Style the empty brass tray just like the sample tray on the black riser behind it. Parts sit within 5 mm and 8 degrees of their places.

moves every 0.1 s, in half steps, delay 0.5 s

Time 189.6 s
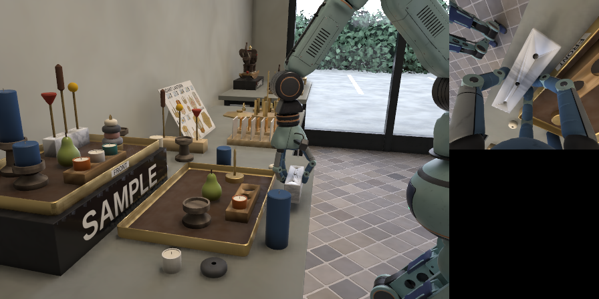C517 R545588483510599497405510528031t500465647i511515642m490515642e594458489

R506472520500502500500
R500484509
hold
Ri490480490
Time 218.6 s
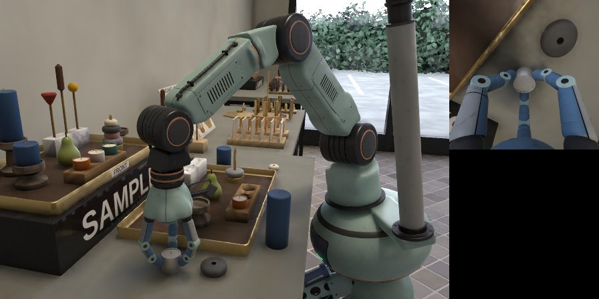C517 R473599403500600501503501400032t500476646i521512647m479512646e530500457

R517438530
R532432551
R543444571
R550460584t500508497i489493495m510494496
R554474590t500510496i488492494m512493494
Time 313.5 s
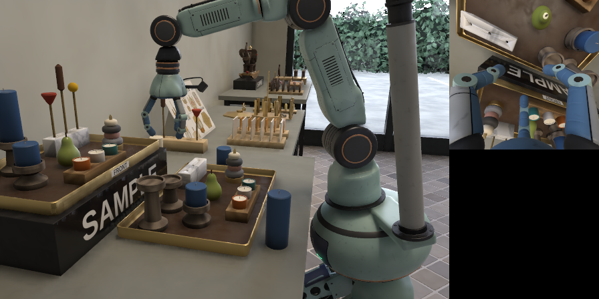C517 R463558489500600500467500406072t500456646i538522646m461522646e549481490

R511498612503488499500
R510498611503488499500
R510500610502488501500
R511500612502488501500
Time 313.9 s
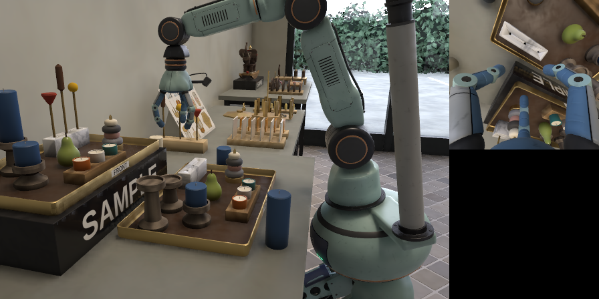C517 R465558513500600500476500403072t500456646i538522646m461522646e549481494

R510498610502488501500
R510498610503490499500
R510500610503490499500
R510500611500490500500
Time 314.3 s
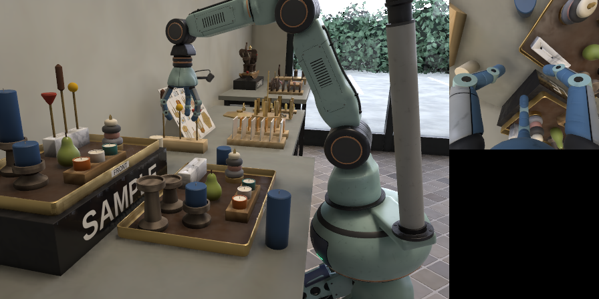C517 R468557538500600500485500401072t500456646i538522646m461522646e546483499

R510500611500490500500
R511500608502492501500
R510500601503494499500
R509498578503496499500
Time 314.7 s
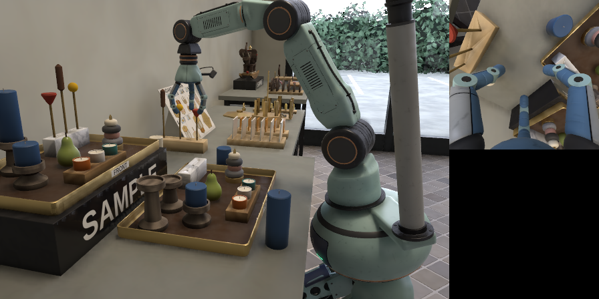C517 R470557562500600500493500400072t500456646i538522646m461522646e541487509

R505500557502496501500
R502500529
hold
hold
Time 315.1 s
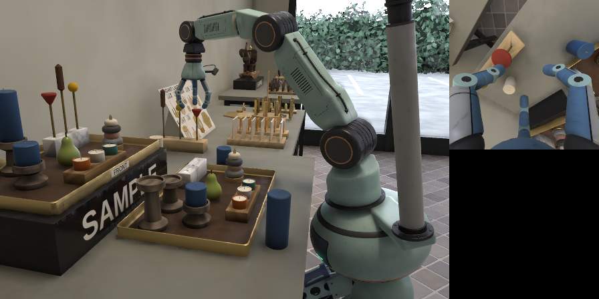C517 R472557586500600500500500400072t500456646i538522646m461522646e535494523

hold
hold
R500500500
hold
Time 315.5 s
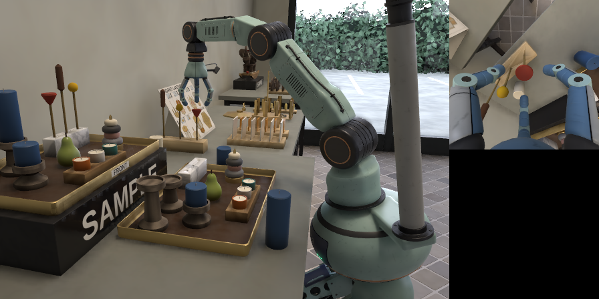C517 R473557596500600500503500400072t500456646i538522647m461522646e532501532

hold
R501524503499500497500t500511500i490494500m510494500
R501548503t500503500i496498500m504498500
R499564502t500508499i489494498m511494498
R500566500t500504500i496497500m504497500
R500554500m504498500
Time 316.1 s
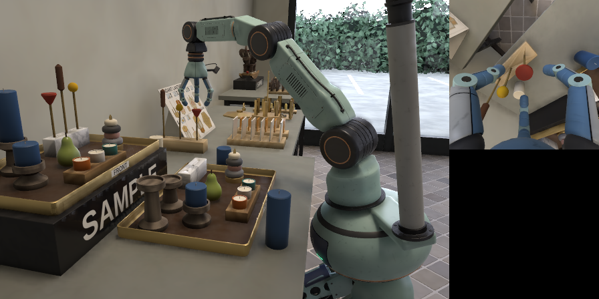C517 R473557596500600501503501400072t500456646i538522646m461522646e532501532

R500536500t500503501i499499501m501499501
R500520500t500504499i493496498m507496498
Rt500500501i499500500m501500500
Rt500500501
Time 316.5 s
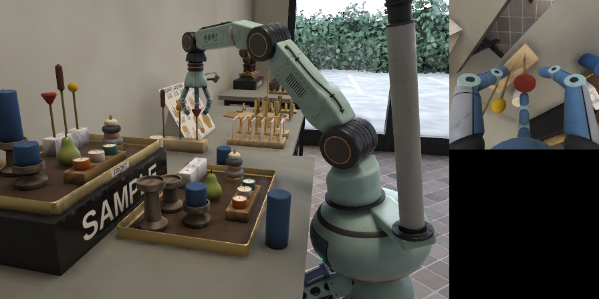C517 R473567596501600500503500400055t500463646i530518646m470518646e532501532

Rt500500501i503502501
Rt500506500i497498501m503498501
Ri496498500
Rt500506500i496497500
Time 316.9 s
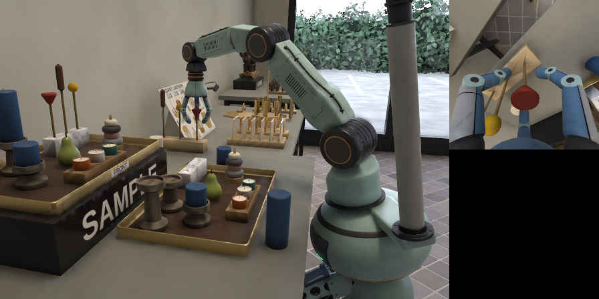C517 R473574596501600500503500400045t500468646i526515646m474515646e531502532

Rt500506500i495497500m505497500
Rt500506500m505497500
Rt500506500i495497500m505497500
Rt500506500i495497500m505497500
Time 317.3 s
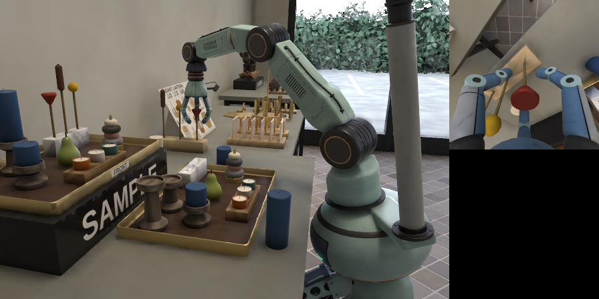C517 R473574596501600500503500400044t500470647i526515647m474515647e531502532

Rt500506500i495497500m505497500
Rt500506500i495497500m505497500
Rt500506500i495497500m505497500
Rt500506500i495497500m505497500
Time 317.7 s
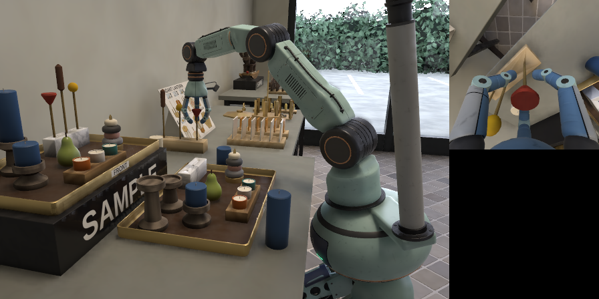C517 R473574596501600500503500400031t500478647i521512647m479512647e531502532

Rt500506500i495497500m505497500
Rt500506499i495497499m505497499
Rt500506499i495497499m506497499
Ri495497500m505497500
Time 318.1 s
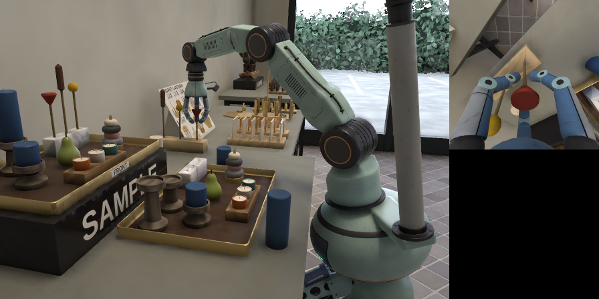C517 R473574596501600500503500400017t500485647i515509647m485509647e531502532

Rt500502499i496498498m504498498
Rt500505497i492496495m508495495
hold
Rm507496495
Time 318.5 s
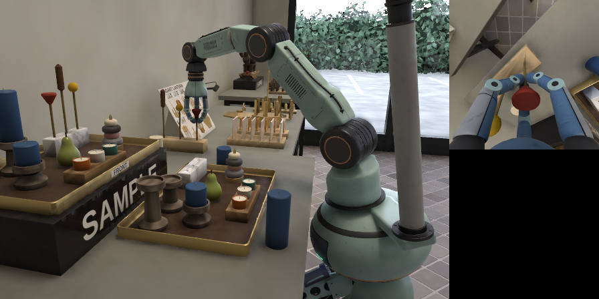C517 R473574596501600500503500400004t500492647i510506647m490506647e531502532

R500496500
R500482500
R500468500
R502462501
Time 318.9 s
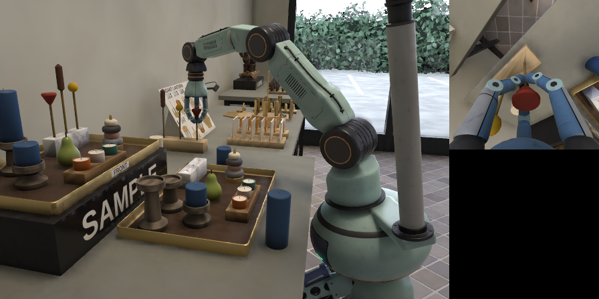C517 R473574596501600500503500400002t500493647i509505647m491505647e531502532

R500460500
R499456497
R500456489
R500458461
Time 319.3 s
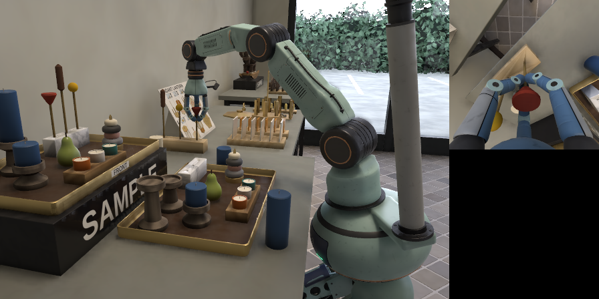C517 R473572596501600500503500400002t500494646i509505647m491505646e531502532

R497462429
R496472404498500499500
R498484392
R498492390
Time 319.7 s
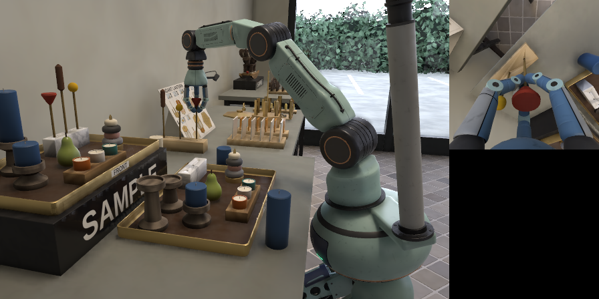C517 R473563596501600500503500400002t500494646i509505647m491505646e532501532

R497494389
R497494389497500501500
R498494392
R498494390
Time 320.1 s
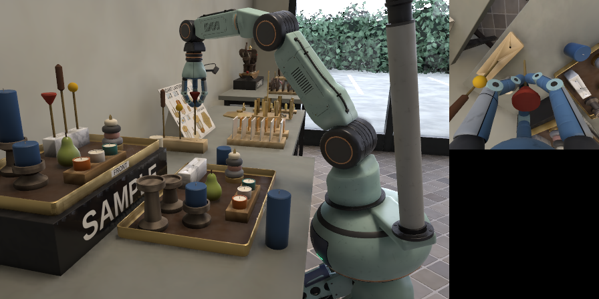C517 R473556579501600500503500400002t500494646i509505647m491505646e535494522

R497492387
R497492389m508497496
R497494389496500500500
R498494392
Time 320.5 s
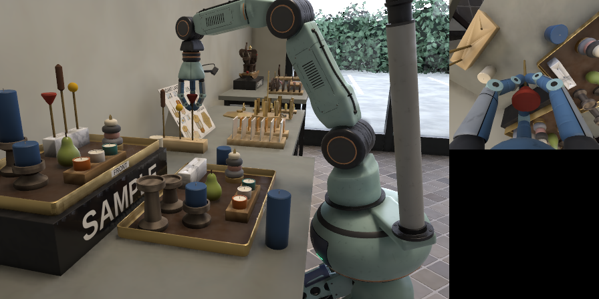C517 R472555555500600500502500400002t500494646i509505647m491505646e542485508

R497494389
R498504392
R496516404
R497528437
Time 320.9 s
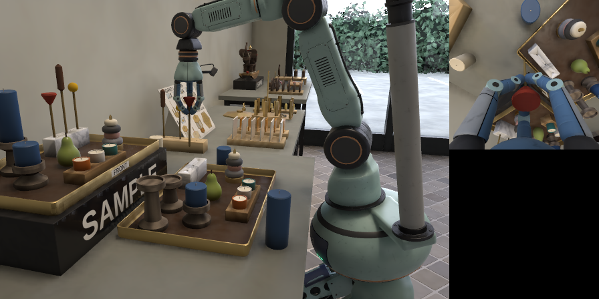C517 R472553531500600500503500400002t500494646i509505647m491505646e550481498

R499534469
R500524489
hold
R500502500
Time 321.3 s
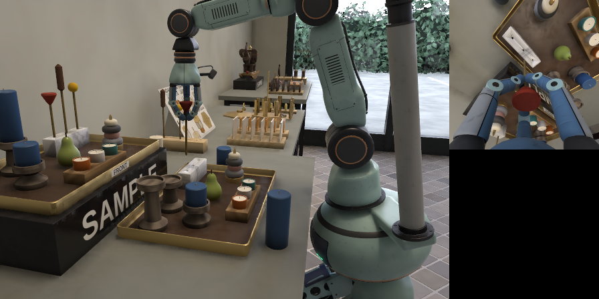C517 R472553508500600499502499400002t500494646i509505647m491505646e556478493

hold
hold
hold
hold
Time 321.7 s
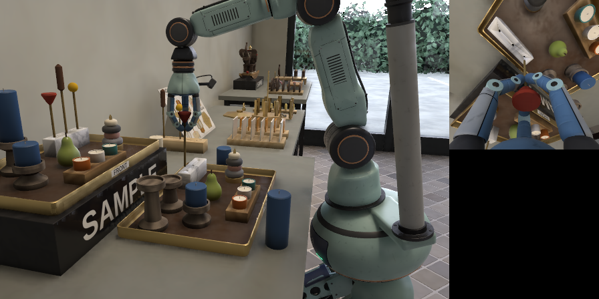C517 R471559501500600498502498400002t500494646i509505647m491505646e556478492

R505508504
R508516506
R507512505
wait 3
R500504500
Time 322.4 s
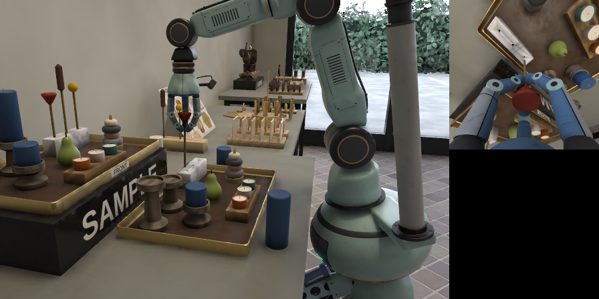C517 R472560501500600498503498400002t500494646i509505647m491505646e556478492

R501508503
R501510503
R500512500
hold
hold
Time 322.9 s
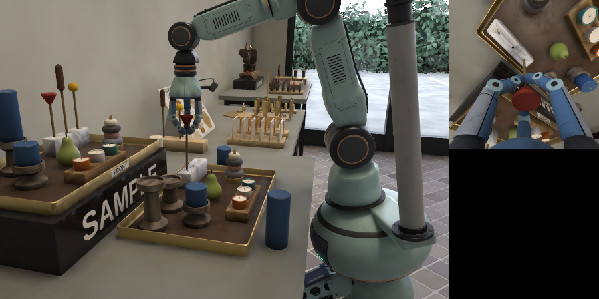C517 R472561502500600498502498400002t500494646i509505647m491505646e556478492

hold
R498510499501500498500i492498496
R495520496503500497500
R495530496
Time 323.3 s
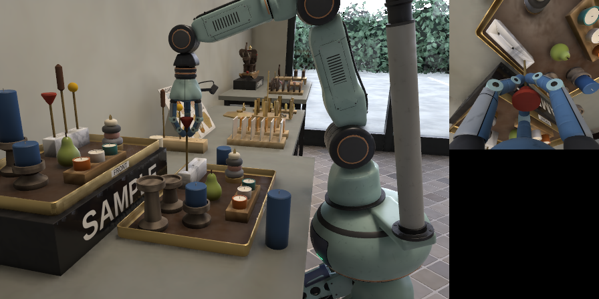C517 R473563502500600498502498400002t500494646i509505647m491505646e556478492

R499536497
R503530497502500501500
R502520495504500502500
R502510495i492497496m507497497
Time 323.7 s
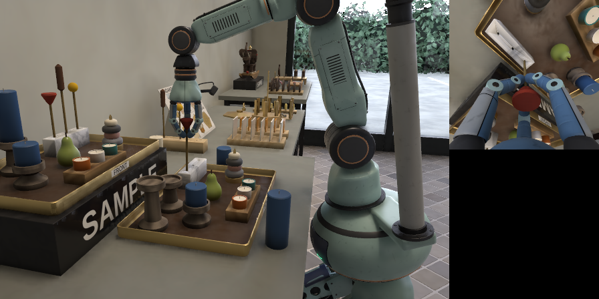C517 R473564502501600498502498400002t500494646i509505647m491505646e555479492

hold
hold
hold
R502502496t500502499i496498498m504499498
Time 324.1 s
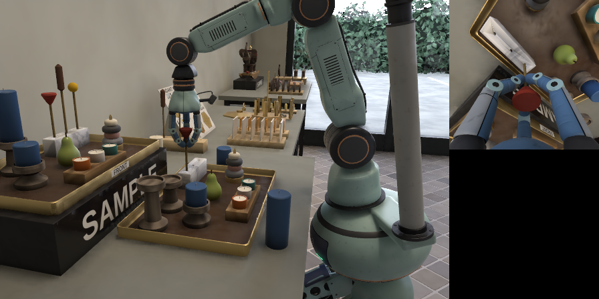C517 R472571501502600500502500400002t500494646i509505647m491505646e553479492

R503502493t500501500i499500500m501500500
Rt500498500i502501500m498501500
Rt500496500i504502500m496502500
Rt500488499i509506499m491505499
Rt500477499i518510500m482510500
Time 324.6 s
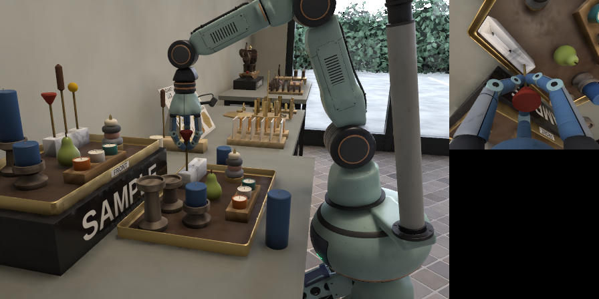C517 R472572501501600501502501400002t500494646i508505647m491505647e553479492

Ri515508500m486508500
Rt500488500
hold
R500496500t500494501i506503500m494503500
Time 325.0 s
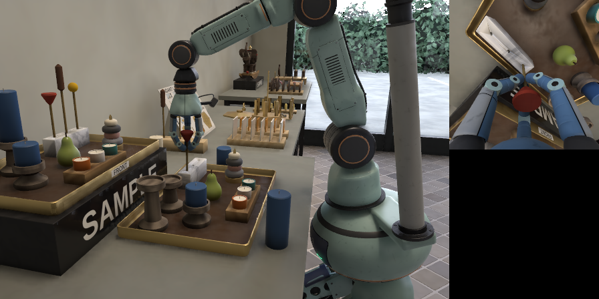C517 R473572500501600501502501400006t500491647i510506647m489506647e553479492

R500474500t500493500i507504500m493504500
R499450502t500494500
R501426507i503502500
R502418521
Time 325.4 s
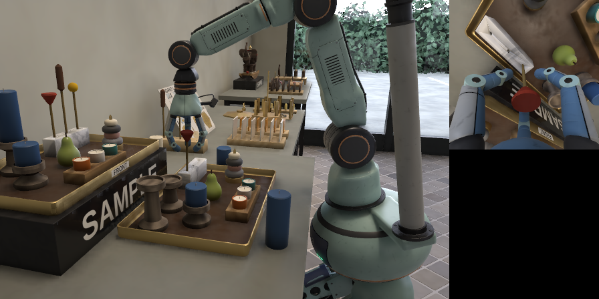C517 R473572500501600501502501400044t500469646i526515646m474515647e553479492

R502450555
R500494590
R504524605
R511534603
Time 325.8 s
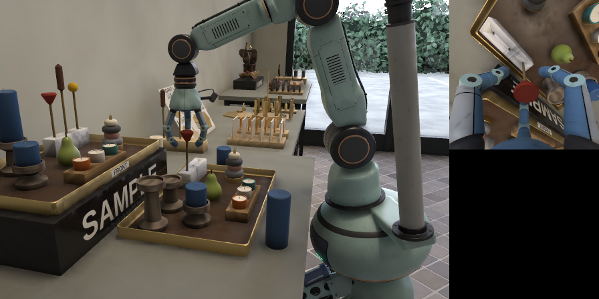C517 R473567500501600501502501400058t500463646i532518646m468518647e555479491

R530540596
R548542589502498501500
R568540574
R580538562502500501500
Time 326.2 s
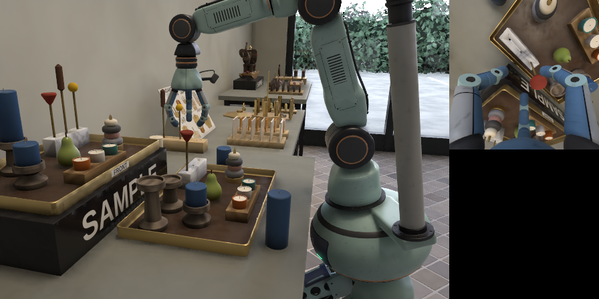C517 R473557511501600501502501400061t500462646i533519646m467519647e556478493

R582544552
R575548544
R552548530
R528542515
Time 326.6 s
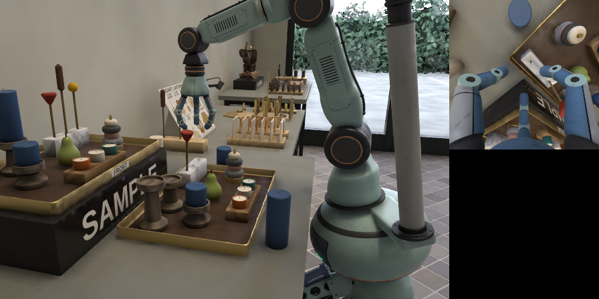C517 R479565532501600500503500400061t500462646i533519646m467519647e554479496

R510524507
R504508502
hold
hold
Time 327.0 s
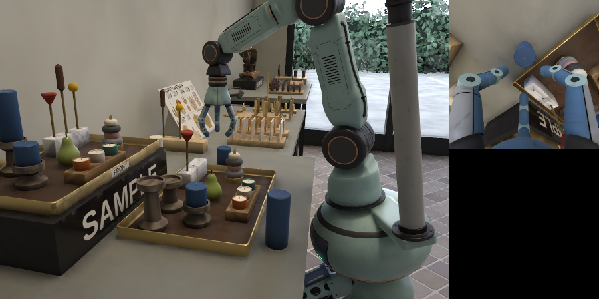C517 R496574544500600500503500400061t500462646i533519646m467519647e559477495

hold
R498516499
R500532500
R500538500
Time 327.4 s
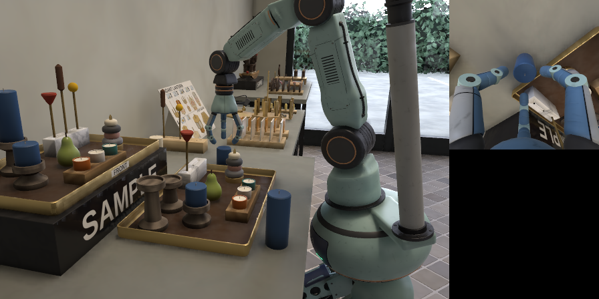C517 R500580546500600500503500400061t500462646i533519646m467519647e558478496

R500536500
R500532500
R500524500
R500514500
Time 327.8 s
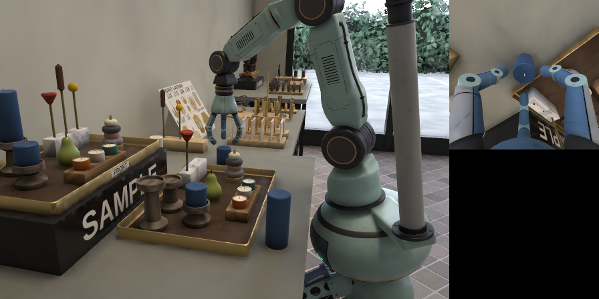C517 R500581546501600501503501400061t500462646i533519646m467519647e558478496

R500504500
hold
hold
Rt500504500i496498500m505498500
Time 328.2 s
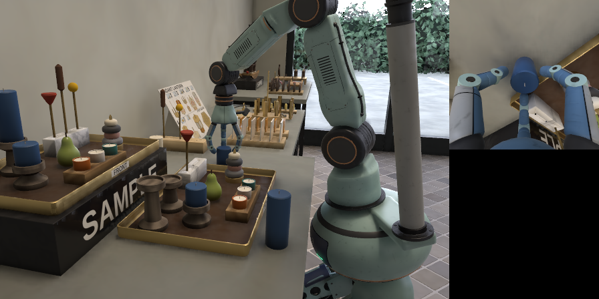C517 R500589546501600501503501400061t500462646i533519646m467519647e555479498

hold
Rt500505500i496498500m504497500
Rt500504500i496498500m504497500
Rt500504500i496498500m504497500
Rt500504500i496498500m505497500
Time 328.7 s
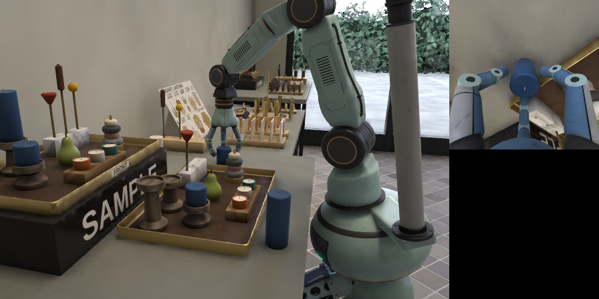C517 R500590546501600501503501400061t500462646i533519646m467519647e554479499

Rt500504500i501500500m500501500
Rt500502499i496498498m505498498
Rt500507498i489494496m511494496
Rt500511496i482490493m517489493
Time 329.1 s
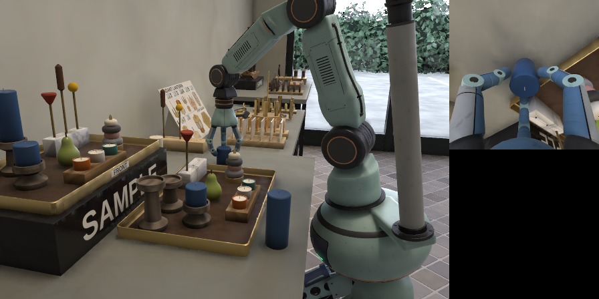C517 R499590546501600501503501400050t500467646i529517646m471516647e554479499

Rt500512496m517489493
Rm517490493
Rm517491493
Rt500513495
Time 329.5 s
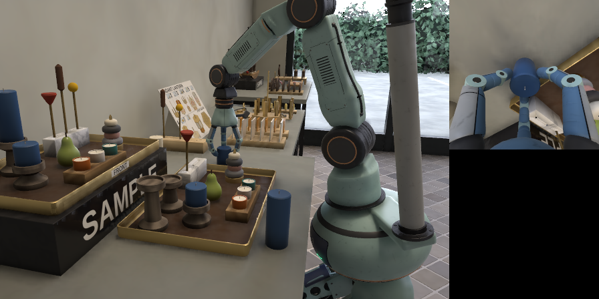C517 R500590546501600501503501400047t500470647i528516647m473516647e554479499

hold
R500486500
R499464497
R499440488
R498418471
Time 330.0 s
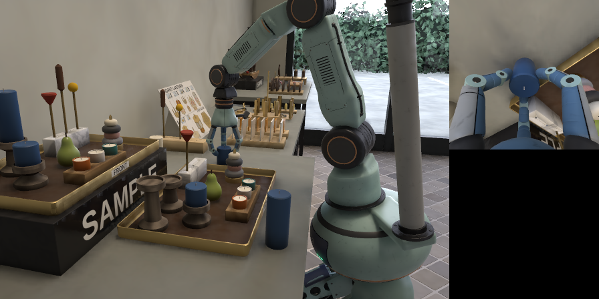C517 R500591546501600501503501400044t500470646i526515646m474514646e554479499

R494414449
R490422428
R490438415498500499500
R488452405
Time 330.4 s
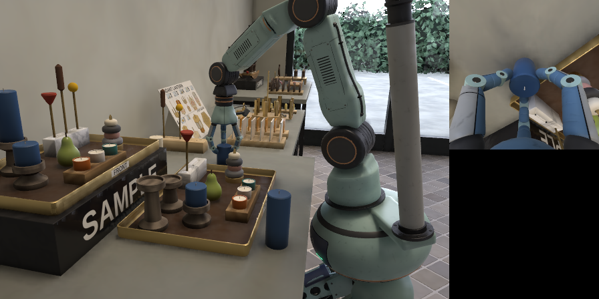C517 R499587546501600501503501400044t500470646i526515646m474515646e556479498

R486464398
R485472395
R483476394
R479476394
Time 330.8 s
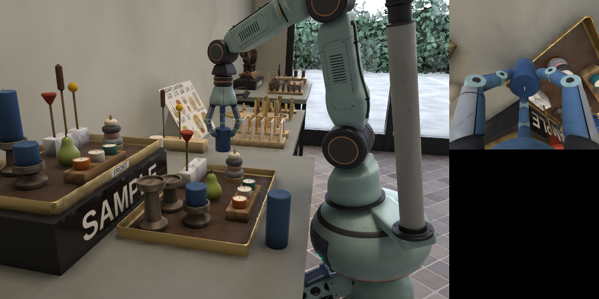C517 R498570536500600501503501400044t500470646i526515646m474515646e566476490

R472476396
R467478396
R461478400
R455476399
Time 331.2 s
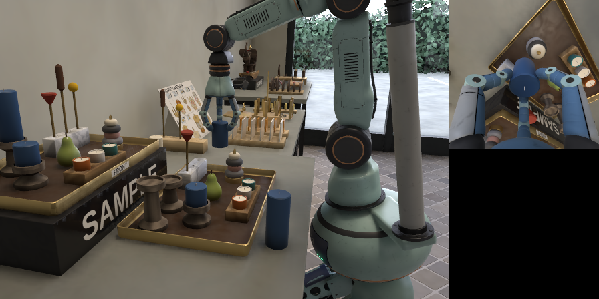C517 R496561514501600501503501400044t500470646i526515646m474515646e575474488

R449478403
R445480408
R440478408
R439478412
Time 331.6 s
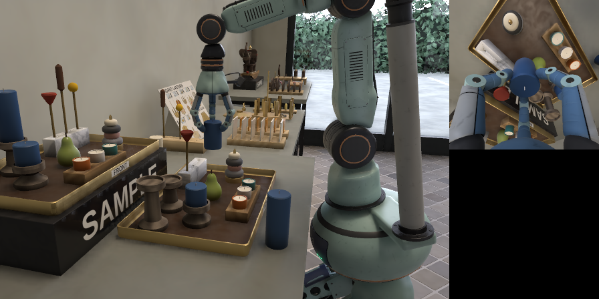C517 R490556492501600502503502400044t500470646i526515646m474515646e575474491

R438480413
R436486413
R438504418
R445528427
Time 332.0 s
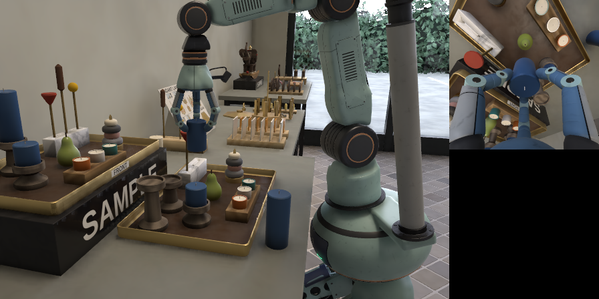C517 R480551471501600501503501400044t500470646i526515646m474515646e563476490

R460542447
R479546473
R495536491
R500518500
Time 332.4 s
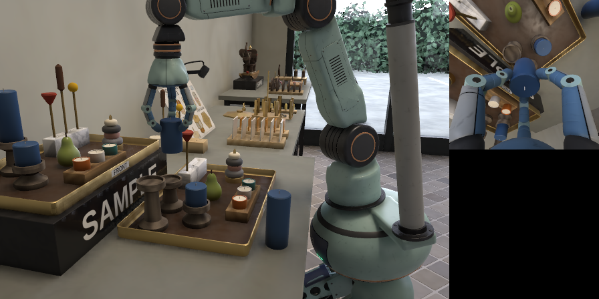C517 R466546452501600501503501400044t500470646i526515646m474515646e547482483

hold
hold
hold
hold
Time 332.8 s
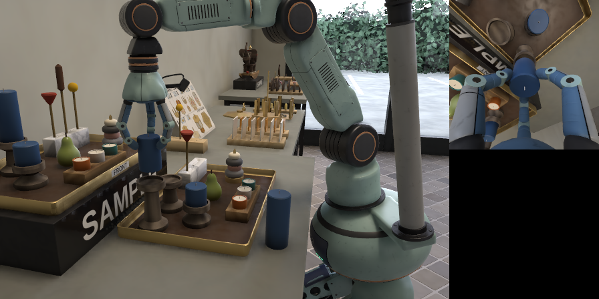C517 R457554440501600501503501400044t500470646i526515646m474515646e536489476

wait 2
R502506501
R503514499499502502500
R502516501
R502514501
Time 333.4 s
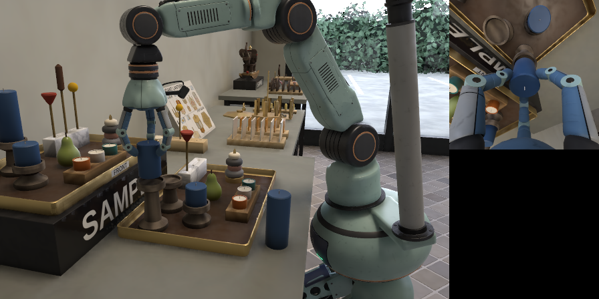C517 R457557440500600501503501400044t500470646i526515646m474515646e536489476

R500512500
R498510499
R500508500
hold
